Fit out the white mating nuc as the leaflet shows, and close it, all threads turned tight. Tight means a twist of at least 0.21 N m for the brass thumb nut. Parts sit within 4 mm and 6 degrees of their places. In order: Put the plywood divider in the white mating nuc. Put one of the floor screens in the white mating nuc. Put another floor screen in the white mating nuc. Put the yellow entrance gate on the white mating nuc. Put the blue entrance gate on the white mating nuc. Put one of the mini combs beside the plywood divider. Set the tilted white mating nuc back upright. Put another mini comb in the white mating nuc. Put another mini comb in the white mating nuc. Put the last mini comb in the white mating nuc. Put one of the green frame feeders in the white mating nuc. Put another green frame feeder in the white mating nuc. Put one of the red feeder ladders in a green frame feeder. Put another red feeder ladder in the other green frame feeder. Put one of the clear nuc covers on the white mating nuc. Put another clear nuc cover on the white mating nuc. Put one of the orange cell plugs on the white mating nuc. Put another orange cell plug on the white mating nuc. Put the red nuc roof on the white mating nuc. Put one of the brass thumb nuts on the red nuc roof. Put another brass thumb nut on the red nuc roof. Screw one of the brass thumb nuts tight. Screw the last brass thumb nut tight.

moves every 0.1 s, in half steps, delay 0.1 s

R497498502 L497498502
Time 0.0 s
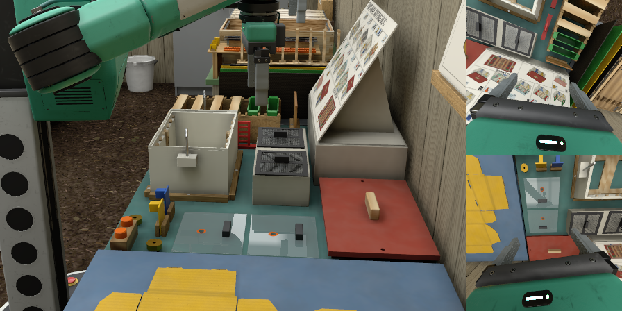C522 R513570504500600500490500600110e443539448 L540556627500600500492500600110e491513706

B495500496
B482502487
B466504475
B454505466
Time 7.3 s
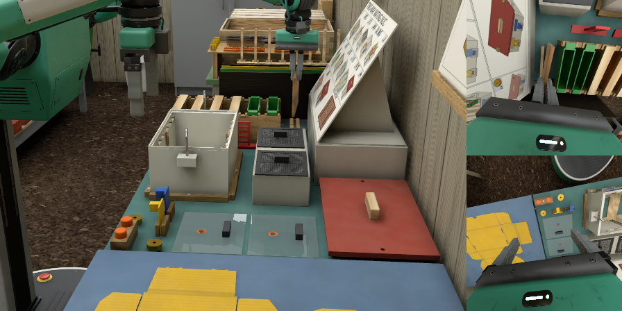C522 R466570490500600500506500600110e388540445 L543593647502600500403501524005e474528711

L432450427501554497500
L416480411501558497500
L412492406501560497500
L411500404502560499500
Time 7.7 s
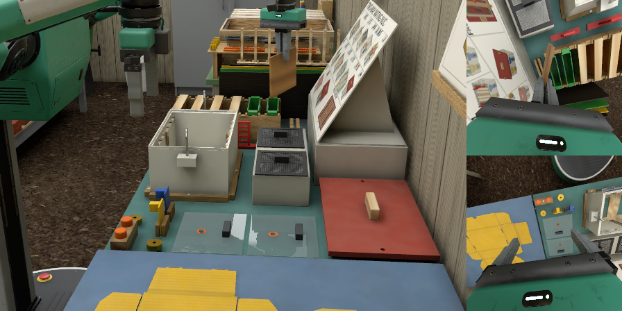C522 R466570490500600500506500600110e388540445 L529584631504600500421503561005e474523708

L411500404502562499500e516490453
L410500405502562496500e516488448
L410498405502560496500e516488441
L410498405502558496500e518492433
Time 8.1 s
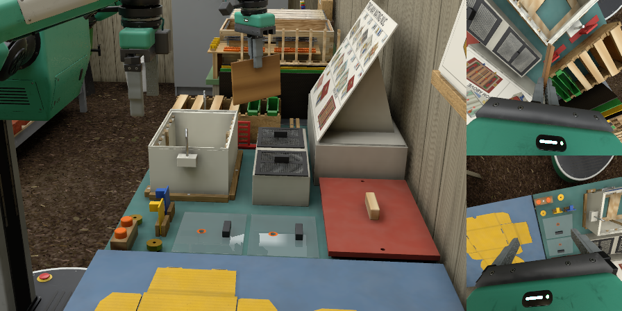C522 R466570490500600500506500600110e388539445 L511584611506600500455503589005e477520697

L412498406503554498500e516492427
L412500406503548498500e515492421
L412500406502544499500e511492414
L417502413501534497500
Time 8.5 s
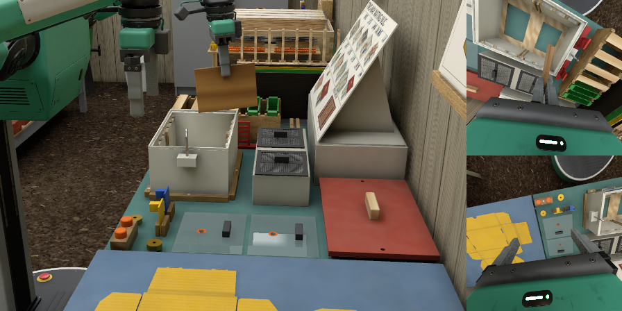C522 R466570490500600500506500600110e388539445 L492584590508600500492500600005e480518680

L427506425501524497500
L452510452500512500500
L478514479
L493510497
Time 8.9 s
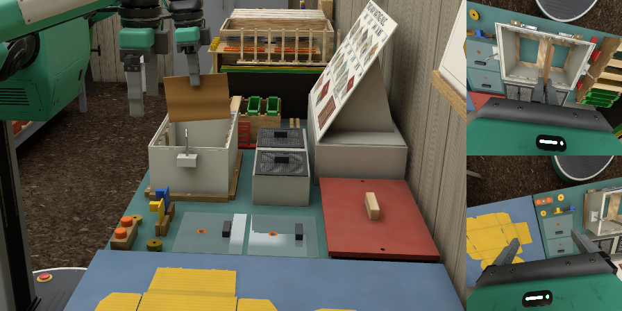C522 R466570489500600500506500600110e388539445 L479586576509600500507499600005e481518669

hold
hold
hold
hold
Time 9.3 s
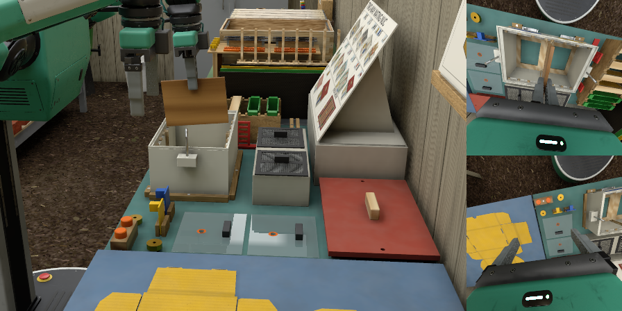C522 R466570490500600500506500600110e388539445 L479587576509600500507500600005e481518669

hold
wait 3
L498498504
hold
hold
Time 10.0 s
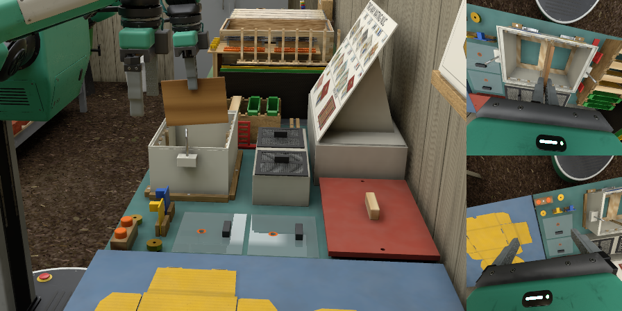C522 R466570490500600500506500600110e388539445 L479587576509600500507500600005e481518669

hold
L498508504
L498518504
L498526504
L497524502
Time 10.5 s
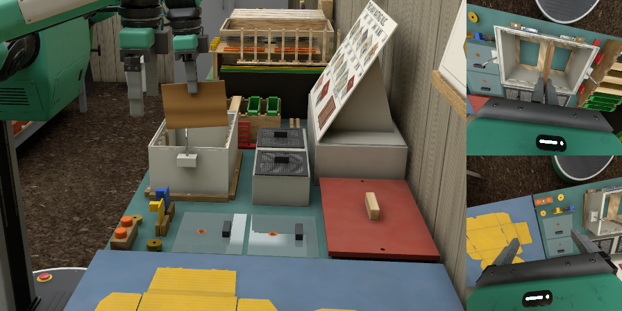C522 R466570490500600500506500600110e388539445 L479591577509600500507500600005e482520669

L492516502
L488510503502502499500
L492508502501502502500
L498510504501500506500
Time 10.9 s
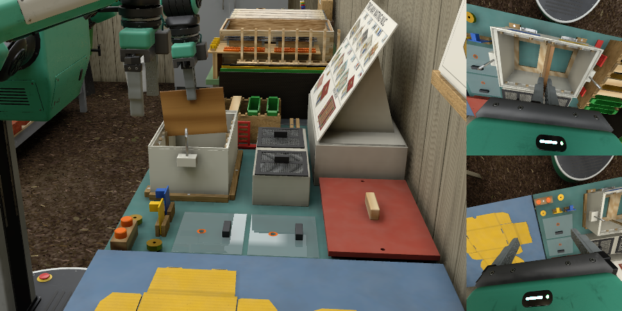C522 R466570490500600500506500600110e388539445 L478594576509600500508500600005e482521668

L502518503502500511500
L504524502502500511500
L507536503502500511500
L505546504501500509500e510532494
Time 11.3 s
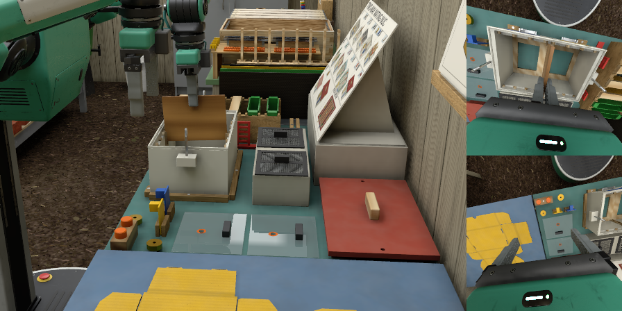C522 R466570490500600500506500600110e388539445 L480599576503600500507500600005e484526668

L502556503e509530492
L502560503
L500558504
L498550504
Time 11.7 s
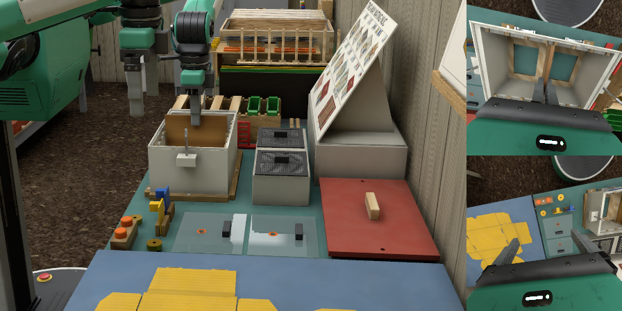C522 R466570490500600500506500600110e388539445 L480611576500600500507500600005e486533667

L498534504
L498518504
L499506503
hold
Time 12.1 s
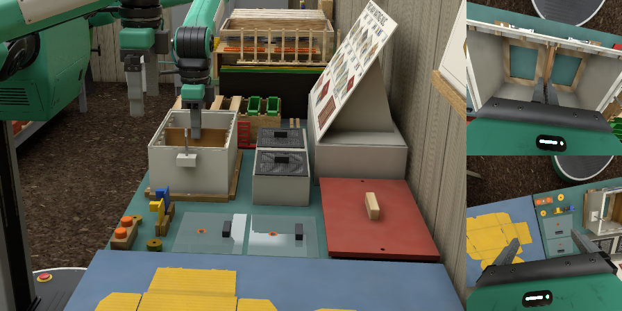C522 R466570490500600500506500600110e388539445 L480616576500600500507500600005e487536666

hold
L499500503500500500515
hold
hold
hold
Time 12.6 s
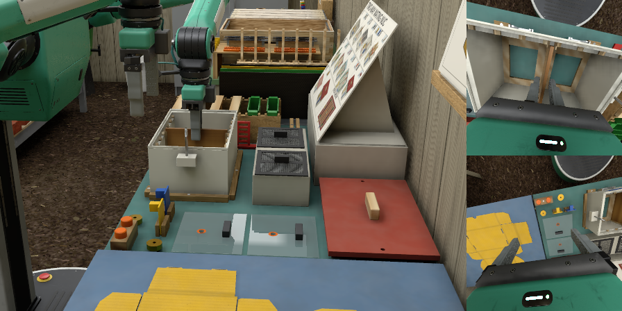C522 R466570490500600500506500600110e388539445 L480617577500600500507500600020e487536666

L497488502
L498472504
L502442503
L507412503
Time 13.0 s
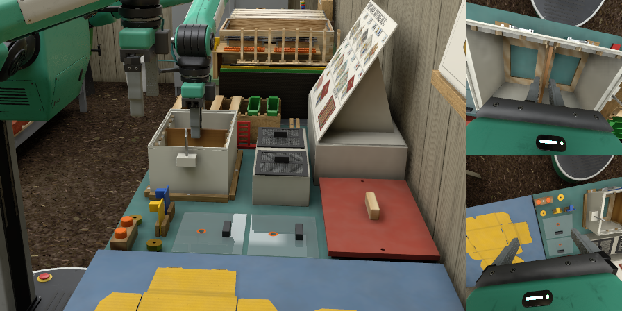C522 R466570490500600500506500600110e388539445 L480613577500600500507500600020e486533667

L533418513500500500520e490462518
L577460526e498490527
L607500538500498500500e504518530
L619518542e507530524
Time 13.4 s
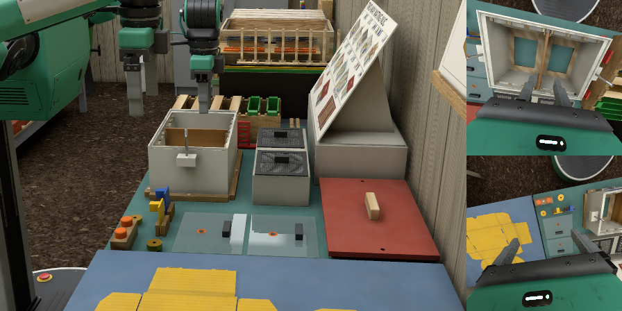C522 R465570490500600500506500600110e388539445 L491601580500600500507500600040e485530673

L619520542
L618518541
L610520539499498498500
L601522535
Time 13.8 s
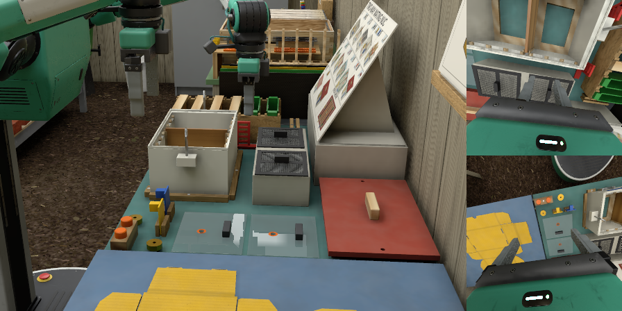C522 R466570490500600500506500600110e388539445 L517605588500600500507500600040e487537676

L575522527
L539520514
L511514503
L500504500
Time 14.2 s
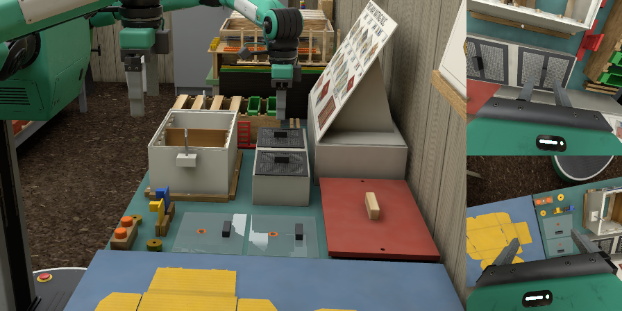C522 R466570490500600500506500600110e388539445 L530610593500600500506500600040e487541675

hold
hold
hold
hold
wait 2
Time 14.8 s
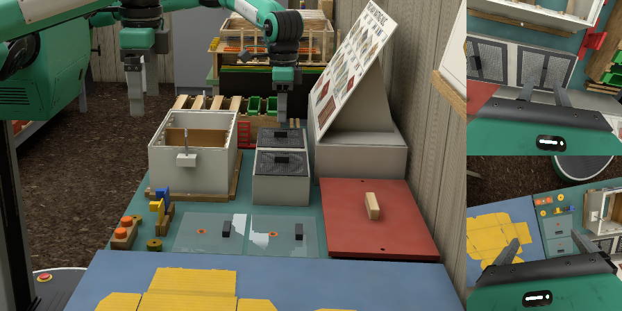C522 R466570490500600500506500600110e388539445 L530610592500600500506500600040e487541675

L497512502
L497526502
L497542502
L498548501e505522485
L498538501
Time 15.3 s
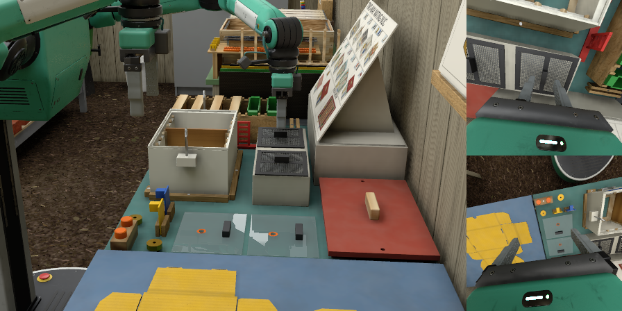C522 R466570490500600500506500600110e388539445 L530617592500600500506500600040e488545674

L498522501500500500500
hold
hold
L497498502500500500460
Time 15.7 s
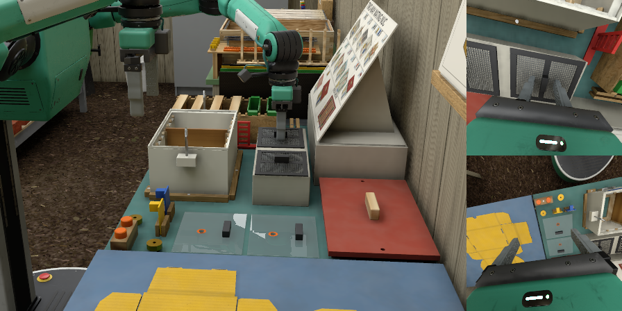C522 R466570490500600500506500600110e388539445 L530621592500600500506500600040e488546674

hold
hold
hold
hold
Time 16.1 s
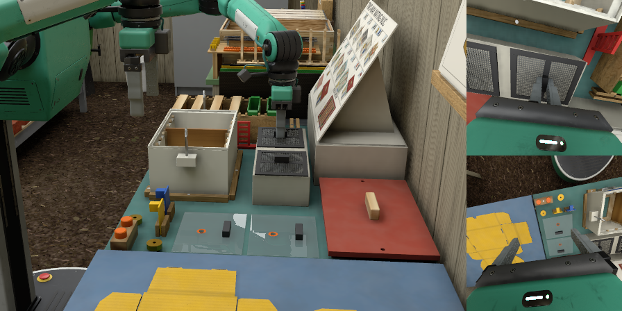C522 R466570490500600500506500600110e388539445 L530621592500600500506500600011e488546674

hold
R508504514500500500460 L498482501500496500500
R524514528500500500460e532480506 L495460503500488500500
R547526551500500500460 L480430502500468500500
R565538568500500500460e582456523 L462412502500448500500
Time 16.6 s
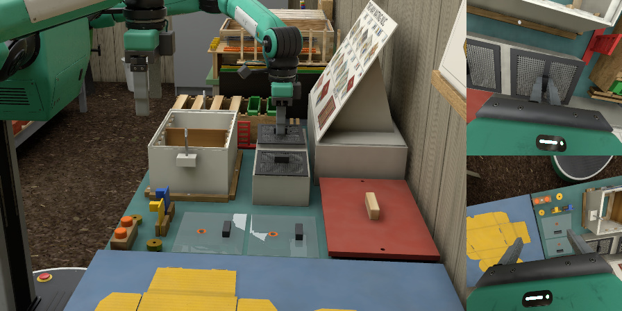C522 R469572493500600500506500600072e394535447 L529616592500600500499500600011e488541675

R575544581499500498471e599456531 L441414503500434500500
R579546583e607460541 L425430503500428500500
R581546584e609460548 L417446501498424501500
R581548584e609466556 L414460501498424501500
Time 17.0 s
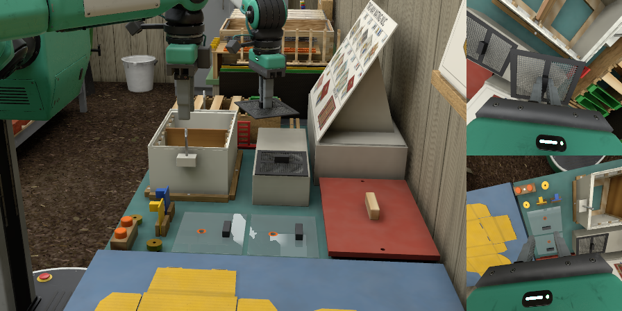C522 R486582510500600500506500600040e415526455 L517600592501600500453500588011e484529680

R581548584e608474563 L412468502498424501500
R581546584e607486568 L409476501499424503500
R581546584e605496572 L402486501499422503500
R580546582e602506576 L398502501501426502500
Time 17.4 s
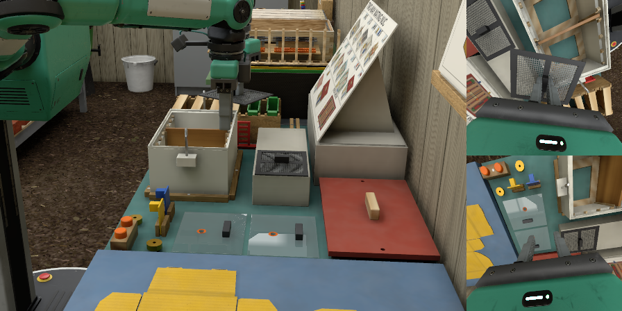C522 R503592527500600500506500600040e437522469 L498594592500600500413500549011e480519683

R580546582e598512581 L415532502500436500500
R580546582501502497500e591518585 L437556501500450500500
R576548575e580522582 L466554502498472501500
R564546564e567528572 L488532503498490501500
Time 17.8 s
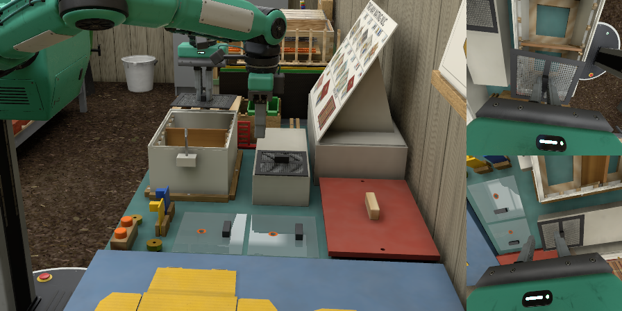C522 R520602544500600500507500600040e456525486 L482602592500600500400500509011e480517680

R539534542 L497512502
R516520518
R502506503
R500500500
